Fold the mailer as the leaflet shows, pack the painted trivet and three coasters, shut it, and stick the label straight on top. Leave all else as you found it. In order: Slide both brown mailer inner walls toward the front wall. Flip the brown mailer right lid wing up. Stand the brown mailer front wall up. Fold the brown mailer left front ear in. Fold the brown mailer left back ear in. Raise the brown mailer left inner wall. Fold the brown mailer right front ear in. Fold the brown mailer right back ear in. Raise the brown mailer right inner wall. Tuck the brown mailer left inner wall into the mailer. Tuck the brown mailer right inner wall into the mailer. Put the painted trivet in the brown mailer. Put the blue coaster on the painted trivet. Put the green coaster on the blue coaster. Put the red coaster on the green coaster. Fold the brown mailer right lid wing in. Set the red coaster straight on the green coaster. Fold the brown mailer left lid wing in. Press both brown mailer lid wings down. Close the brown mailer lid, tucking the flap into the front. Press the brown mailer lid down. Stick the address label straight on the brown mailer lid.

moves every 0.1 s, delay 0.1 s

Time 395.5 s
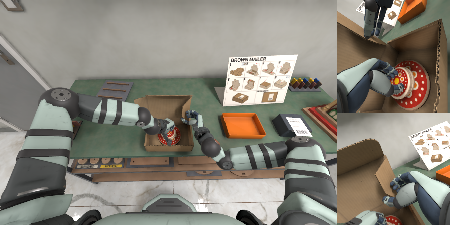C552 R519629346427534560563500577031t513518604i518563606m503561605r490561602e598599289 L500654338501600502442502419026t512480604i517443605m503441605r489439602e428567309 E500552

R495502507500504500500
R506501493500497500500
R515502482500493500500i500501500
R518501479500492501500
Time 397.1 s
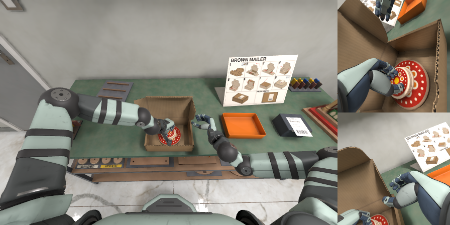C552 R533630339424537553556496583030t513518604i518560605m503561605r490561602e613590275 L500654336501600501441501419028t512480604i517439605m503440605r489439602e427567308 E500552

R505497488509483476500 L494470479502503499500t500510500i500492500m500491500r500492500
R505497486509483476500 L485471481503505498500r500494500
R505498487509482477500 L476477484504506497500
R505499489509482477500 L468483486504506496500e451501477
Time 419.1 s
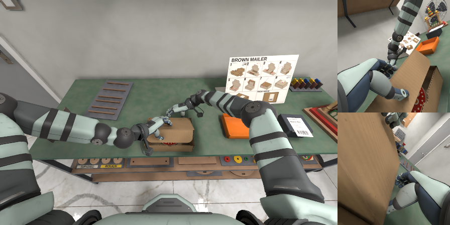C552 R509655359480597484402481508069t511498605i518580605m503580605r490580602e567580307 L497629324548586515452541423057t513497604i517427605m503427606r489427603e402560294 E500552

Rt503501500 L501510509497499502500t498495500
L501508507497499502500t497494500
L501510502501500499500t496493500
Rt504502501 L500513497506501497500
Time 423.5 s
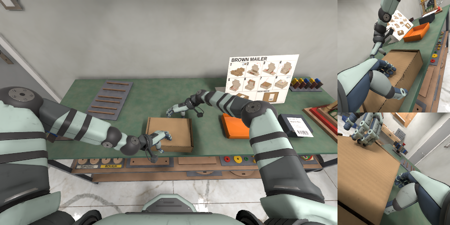C552 R509655359479597484402481508068t513498605i517580605m503580605r490580602e567580307 L497645315538592494452514414054t513494605i518427605m503428605r490427602e411559299 E500552

hold
hold
R503478500i500499500m500499500r500499500 L497489499t500499500i500501500m500501500r499503501
R505457502t500504500i500495500m500496500r500496500 L495475499499500500500t500495500i500505500m500504500r499505501
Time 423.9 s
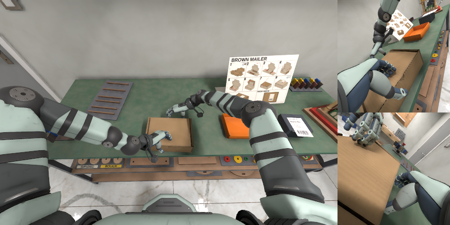C552 R509655359479597484402481508068t513498605i517580605m503580605r490580602e567580307 L497645315538592494451514414054t513494605i518427605m503428605r490427601e412559300 E500552

R506449502t500507500i500492500m500492500r500492500 L495466499t500492500i500508500m500508500r500508500
R506456498500501500500t500510500i500490500m500490500r500490500 L495468499500498499500t500489500i500511500m500510500r500509500
R508468491501509497500t500511500i500490500m500489500r500489500e523471490 L498475503498490494500t500499500i500502500m500502500r500504500
R511481482503519494500t500509500i500495500m500495500r500495500 L502484506497480489500t501490499i500505500m500502500r500504500
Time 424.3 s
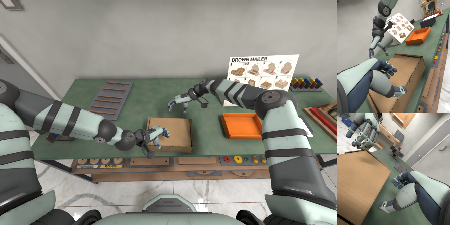C552 R511637360479597484402481509055t513504605i517572605m503573605r490573602e572567306 L495634314538592494452514413040t513487605i518435605m503435605r489435602e409548294 E500552

R516488469504523493500t500503500i500496500m500496500r500496500 L503488505496476487500t500501500i500501500m500501500r500501500
R521491458503523493500t500498500i500499500m500499500 L502490504496476487500t500497500i500505500m500504500r500504500
R524492451503523493500t500504500i500496500m500497500 L500490507496476487500t499498500m500504500
R526493449504523493500t499500500i500499500m500499500 L498490511497475486500t500496499m500501500r500502500
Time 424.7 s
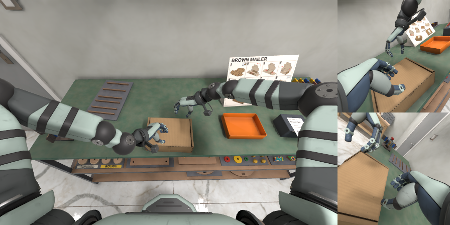C552 R518631349485599494408488538043t513511605i517566605m503567605r490567602e589554295 L495628317554584503484514402033t513484604i518438605m503437605r489439602e410547294 E500552

R523494454504523493500t500502500i500499500 L494491514497475486500t501482496i500509498m500504499
R519495461503522493500t500501500i500501500 L491493514496476487500t500499500i500501500m500502500
R512497475502515495500t500501500 L493497508491480485500t500494499i500504499
L497501499486486482500t499507502i500496501m500500501
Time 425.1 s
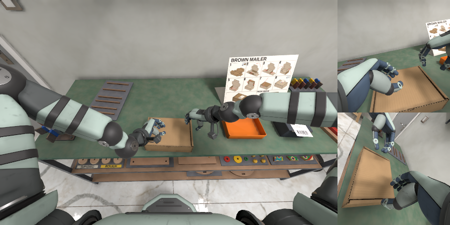C552 R528629330494600503426493567040t513512605i517565605m504565605r490566602e602546282 L493624324566572520521507403017t513473603i518445604m503441604r489441602e420541297 E500552

R499500499500501499500 L498504495483490481500t500505501
R497500500 L496504494482492481500
L495503493483492481500
L495501493483492481500
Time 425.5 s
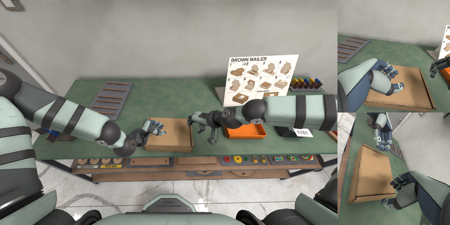C552 R529629328496600504430494571040t513513605i517565605m504566605r490566602e602545280 L493625323580557517536477409025t513479604i518442605m503441605r489441602e414544295 E500552

L495500494483492481500
L494499496483492481500
L494498500482492481500e474517485
L494497505482491480500e478516486
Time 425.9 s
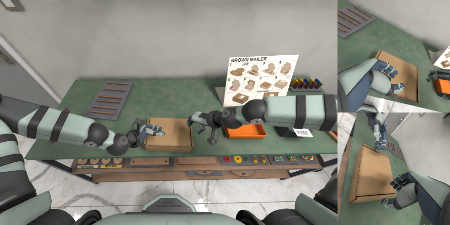C552 R529629328496600504430494571040t513513605i517565605m504566605r490566602e602545281 L491624321592537515535445424026t513480604i518441605m503441605r489441602e401551290 E500552

L494496507483491481500
L495496507483492481500
L496494508483492481500
L496493508483492481500
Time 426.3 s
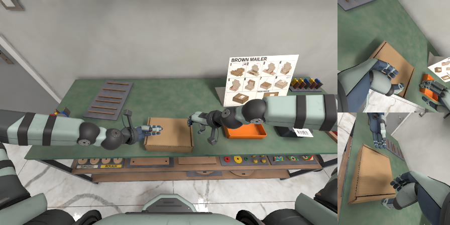C552 R529628328496600504430494571040t513513605i517565605m504566605r490566602e602545281 L489622324597514520523419446026t513480604i518441605m503441605r489441602e393557285 E500552

L497492507483492481500
L498491505483492481500
L499493503489494487500
L500497501496497495500
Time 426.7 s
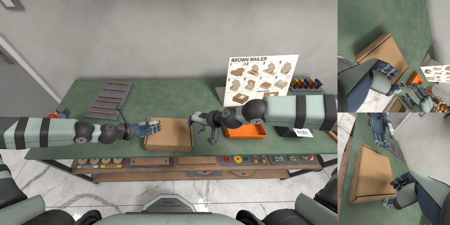C552 R529628328496600504430494571040t513513605i517565605m504566605r490566602e602545281 L488618328595493530503404471026t513480604i518441605m503441605r489441602e389561281 E500552

hold
hold
hold
hold
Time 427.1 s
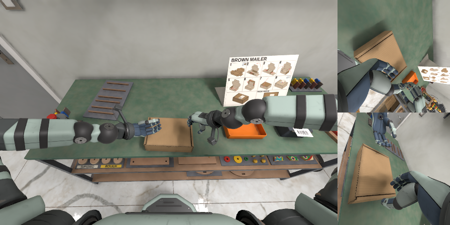C552 R529628328496600504430494571040t513513605i517565605m504566605r490566602e602545281 L488617328594490533499403474026t513480604i518441605m503441605r489441602e388561281 E500552

hold
L500499498
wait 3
B500499496
B501498489
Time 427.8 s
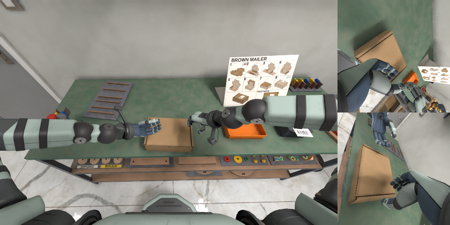C552 R529628328496600504430494571040t513513605i517565605m504566605r490566602e602545281 L488617328594490533499403474026t513480604i518441605m503441605r489441602e388561281 E500552

B502497479
B503495469
B504493460
B505492452
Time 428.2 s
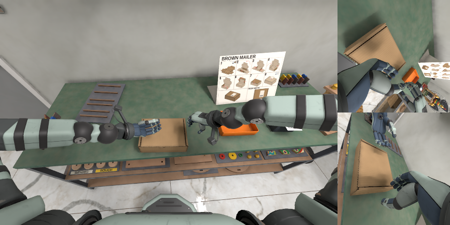C552 R529628328496600504430494571040t513513605i517565605m504566605r490566602e602545282 L488617328594490533499403474026t513480604i518441605m503441605r489441602e388561279 E500552

B505491445
B505490437
B506489431
B506488426
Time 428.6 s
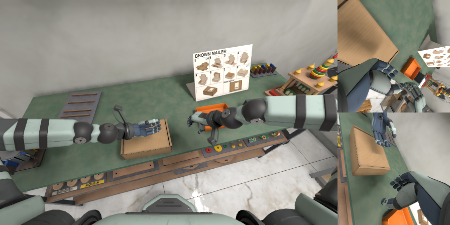C552 R529629328496600504430494571040t513513605i517565605m504566605r490566602e600545283 L488617328594490533499403474026t513480604i518441605m503441605r489441602e387561277 E500552

B507487423
B507486419
B507486417
B507486417
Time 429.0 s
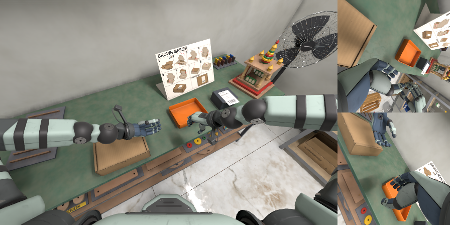C552 R529629328496600504430494571040t513513605i517565605m504566605r490566602e600545283 L488617328594490533499403474026t513480604i518441605m503441605r489441602e386561276 E500552

B507486418
B507486420
B507487423
B506488427
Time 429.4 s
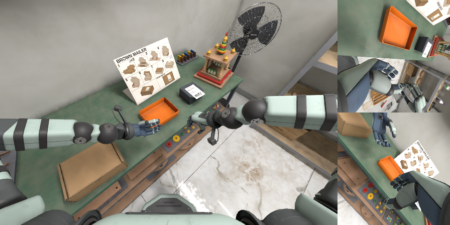C552 R529628328496600504430494571040t513513605i517565605m504566605r490566602e600545283 L488617328594491533499403474026t513480604i518441605m503441605r489441602e386561277 E500552

B506489432
B505489438
B505491445
B504492453
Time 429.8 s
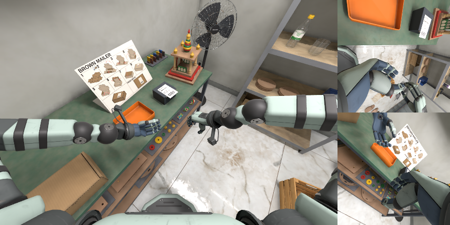C552 R529628328496600504430494571040t513513605i517565605m504566605r490566602e600545282 L488617328594491533499403474026t513480604i518441605m503441605r489441602e386561278 E500552

B504494462
B503495471
B502497480
B501498490
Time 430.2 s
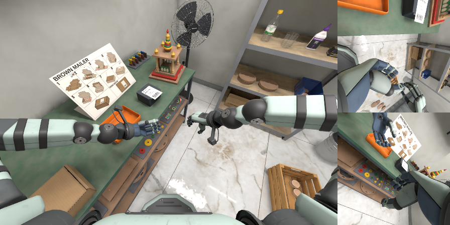C552 R529629328496600504430494571040t513513605i517565605m504566605r490566602e601545281 L488617328594491533499403474026t513480604i518441605m503441605r489441602e387561280 E500552

hold
hold
hold
hold
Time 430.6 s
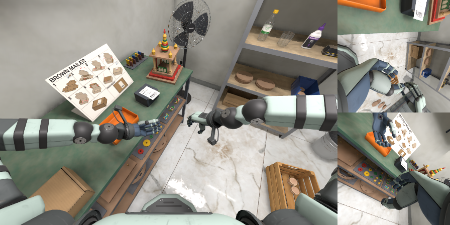C552 R529628328496600504430494571040t513513605i517565605m504566605r490566602e602545281 L488617328594490533499403474026t513480604i518441605m503441605r489441602e388561281 E500552

hold
L500500501500499500500
L497502508499493499500
L495505517497486498500
L494507524496483498500
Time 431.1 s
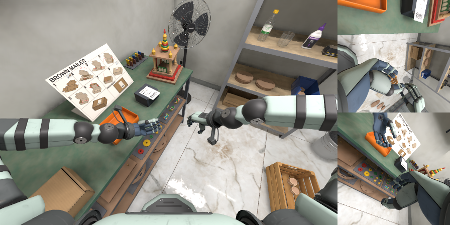C552 R529628328496600504430494571040t513513605i517565605m504566605r490566602e602545281 L487618330592490537500403475026t513480604i518441605m503441605r489441602e389561281 E500552

L493507527496483498500
L492506530496482498500
L491506532496482498500
L491507532496483498500
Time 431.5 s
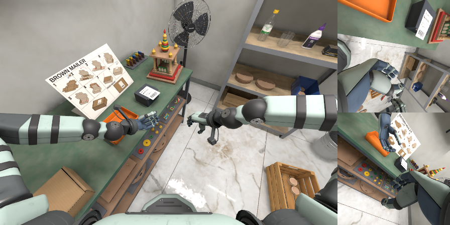C552 R529629328496600504430494571040t513513605i517565605m504566605r490566602e602545281 L484621342580490560502402481026t513480604i518441605m503441605r489441602e393562286 E500552

L491508533496483498500
L491508534496482498500
L492509533496482498500
L493509531497483498500
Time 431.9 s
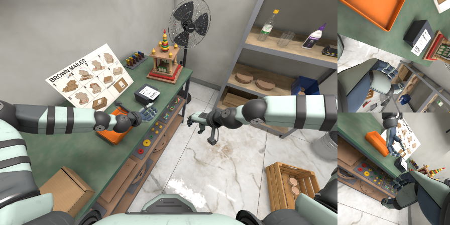C552 R529628328496600504430494571040t513513605i517565605m504566605r490566602e602545281 L480624358562492578503401488026t513480604i518441605m503441605r489441602e400562293 E500552

L494511529496483499500
L495512526496482499500
L496514523496482498500
L498516519496482498500
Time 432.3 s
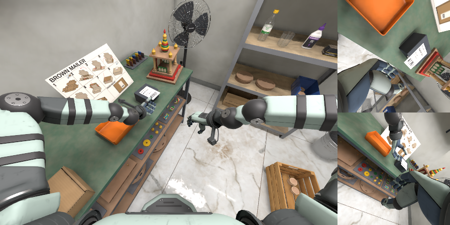C552 R529628328496600504430494571040t513513605i517565605m504566605r490566602e602545280 L476629371540496592502400495026t513480604i518441605m503441605r489441602e410564300 E500552

L500518515496484498500
L501522511498490499500
L500526507
L500527504
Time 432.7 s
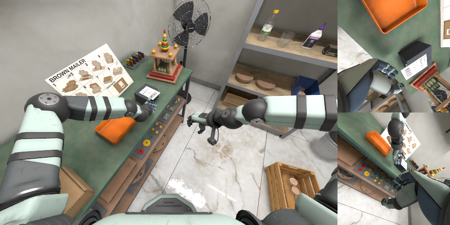C552 R529629328496600504430494571040t513513605i517565605m504566605r490566602e602545280 L475638379519500598500400500026t513480604i518441605m503441605r489441602e420570305 E500552

L500524502
L500515501
hold
hold
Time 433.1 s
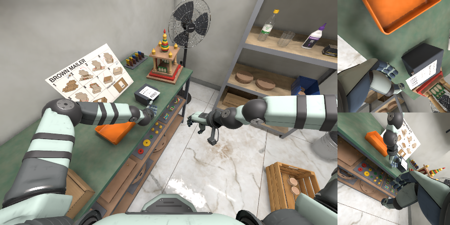C552 R529628328496600504430494571040t513513605i517565605m504566605r490566602e602545280 L476648381519500598500400500026t513480604i518441605m503441605r489441602e424576306 E500552

L500499498
L500499500
L501500510500499499500
L503501520
L504501526500499500500
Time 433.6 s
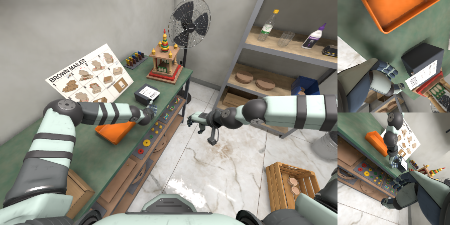C552 R529628328496600504430494571040t513513605i517565605m504566605r490566602e602545280 L476648383518500598500400500026t513480604i518441605m503441605r489441602e424577307 E500552

L504499527
L504499525
L503499521
L502499512
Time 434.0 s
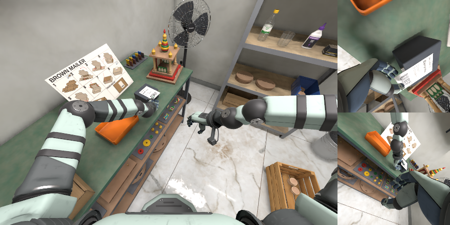C552 R529629328496600504430494571040t513513605i517565605m504566605r490566602e602545280 L478648394517500599500400500026t513480604i518441605m503441605r489441602e432580308 E500552

hold
hold
hold
hold
hold
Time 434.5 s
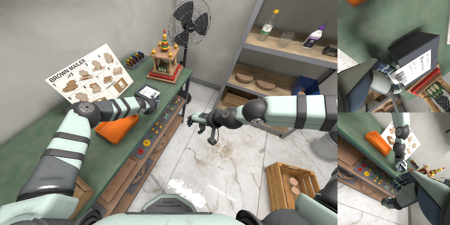C552 R529628328496600504430494571040t513513605i517565605m504566605r490566602e602545280 L479648398517500598500400500026t513480604i518441605m503441605r489441602e434582308 E500552

L498499500
hold
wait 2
Lt500497500i500504500m500504500r500504500
Lt500495500i500505500m500505500r500505500
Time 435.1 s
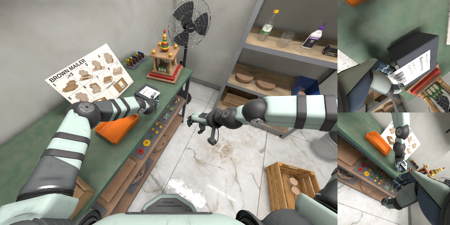C552 R529628328496600504430494571040t513513605i517565605m504566605r490566602e602545280 L478648398517500598500400500026t513480604i518441605m503441605r489441602e434582308 E500552

Li500505500m500505500r500505500
Lt500496500i500505500m500505500r500506500
Lt500497500i500505500m500505500r500505500
Lt500497500i500505500m500505500r500506500
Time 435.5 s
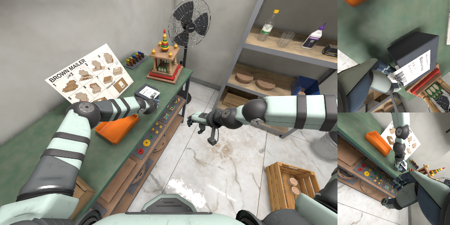C552 R529628328496600504430494571040t513513605i517565605m504566605r490566602e602545280 L478648398517500599500400500016t513475604i518447605m503446605r489446602e434582308 E500552

Lt500496500i500506500m500505500r500506500
Lt500496500i500506500m500505500r500506500
Lt500496500i500506500m500505500r500506500
Lt500496500i500505500m500506500
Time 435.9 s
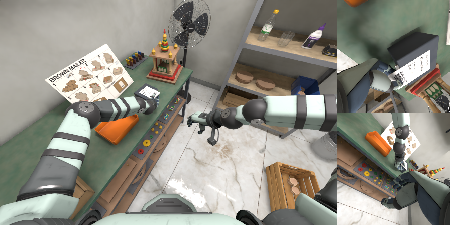C552 R529628328496600504430494571040t513513605i517565605m504566605r490566602e602545280 L478648398517500599500400500006t513472604i518453606m503452606r489453603e434582308 E500552

Lt500496500
Lt500497499i500503499m500501499r500503500
Lt501489496i499507497m500501498r500504500
L499499499t502480491i499511495m500504497
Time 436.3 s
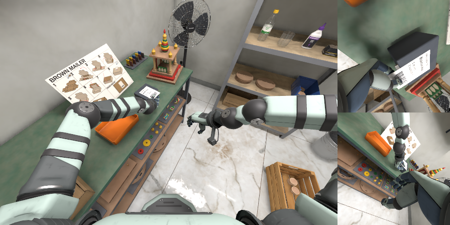C552 R529628328496600504430494571040t513513605i517565605m504566605r490566602e602545280 L478648398517500599500400500000t513469605i518458605m503458606r489458603e434582308 E500552

Lt503474486i498514492m500506496
Lt503475487
Lt503473487i497515492m501507497r500501500
L499498498t502475488i497516492
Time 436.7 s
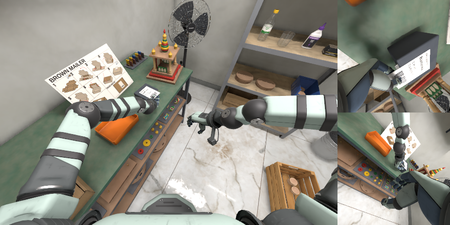C552 R529629328496600504430494571040t513513605i517565605m504566605r490566602e602545280 L478648398517500598500400500000t514467603i519459605m503458604r489461603e434581308 E500552

L500496497
L501493497t502479490i498516492
L502490497t502484493i499513494m500506497
L502484497t501483493i498515493
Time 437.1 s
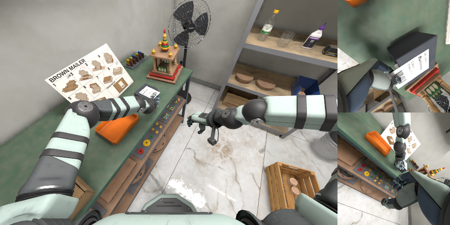C552 R529629328496600504430494571040t513513605i517565605m504566605r490566602e602545280 L478647397517501599500400501000t513465603i518458605m504458605r489462603e434580308 E500552

L503475497t501481491i498518491m500507496
L503467498t501480490i498524488m501509495
L503464498t501483491i495531485
L500471496t501484492i497521489
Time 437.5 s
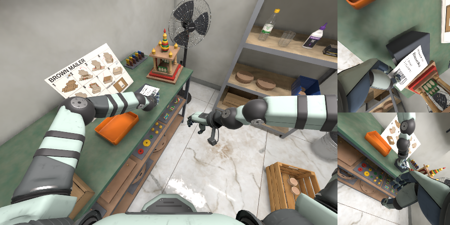C552 R529628327496600504430494571040t513513605i517565605m504566605r490566602e603544279 L479639397517500598500400500000t514463603i519456606m502458605r489462603e432575307 E500552

L498472498t501487495i498517493m502508496
L496473498i498515493
L495474496
L497480495t502484494
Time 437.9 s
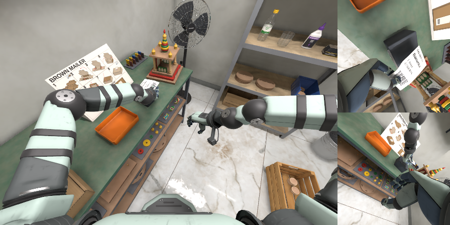C552 R529629328496600504430494571040t513513605i517565605m504566605r490566602e602545280 L479627396517500598500400500000t513466604i517458605m502458605r489462603e429568307 E500552

L498490496
L499497498
hold
hold
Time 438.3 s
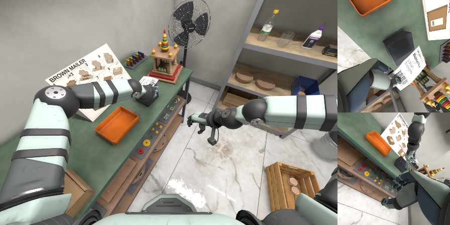C552 R529628328496600504430494571040t513513605i517565605m504566605r490566602e602545280 L478622395517500598500400500000t513466604i517458605m502458605r489462603e427565307 E500552

hold
hold
L500499498
Lt501485494m502508495
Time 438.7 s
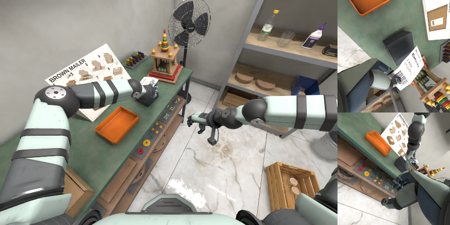C552 R529629328496600504430494571040t513513605i517565605m504566605r490566602e602545280 L478622395517500598500400500000t513466604i517458605m502458605r489462603e427565307 E500552

hold
hold
L497495485
L494491472
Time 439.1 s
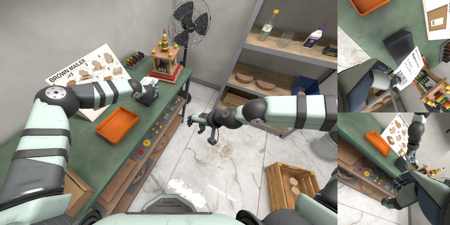C552 R529628328496600504430494571040t513513605i517565605m504566605r490566602e602545280 L478622395517500598500400500000t513466604i517458605m501459605r489462603e427565307 E500552

L493490465
L494491463501501500500t501482492i498516492m503509494
L496494464502507500500t501480490i498517491m503510493
L498497465503514501500t502477489i498519490m503511493
